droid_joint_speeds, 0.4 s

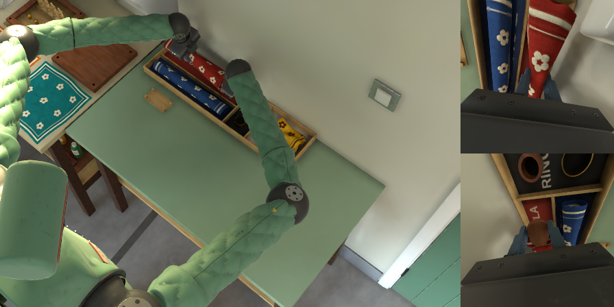R joints 71 9 -85 68 67 -63 -32, 937 173 92, 26 27 -93, -96 0 -27, 40. L joints 76 47 -92 80 74 -65 -53, 939 382 99, 23 0 -97, 97 2 23, 25. Torso joints 735. Base. Camera 16 -562 1809, 36 30 -88, 64 -77 0

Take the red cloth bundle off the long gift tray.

[-0.02, 0.26, -0.03, 0.46, -0.17, 0.00, 0.24, 1.00, 0.03, 0.11, -0.08, 0.39, -0.19, 0.03, 0.35, 0.81, 0.000, 0.000, 0.000, 0.000]
